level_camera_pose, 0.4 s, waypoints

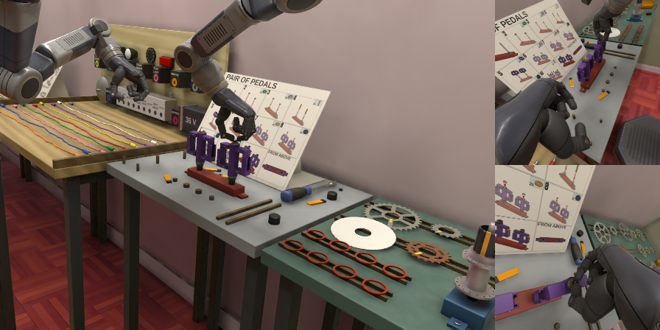R -5 257 989, 1 100 0, 100 -1 9, 0, tips 17 35 107, 19 55 109, 6 44 66, -10 42 58, -22 41 53. L -318 211 1157, 3 88 -47, -100 0 -6, 14, tips 18 -27 106, 17 -67 108, 6 -44 74, -10 -40 66, -21 -39 60. Base. Camera 390, 3 30 95, 100 -9 0
R499564497501600500600499509000t500500500i500500500m500500500r500500500l500500500 L420553539503588453400500494014t500500500i500500500m500500500r500500500l500500500 B500500500

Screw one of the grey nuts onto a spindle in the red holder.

R498565498500600500576500435000t504521487i503482486m500500499l500500499 Li502500501r500501499
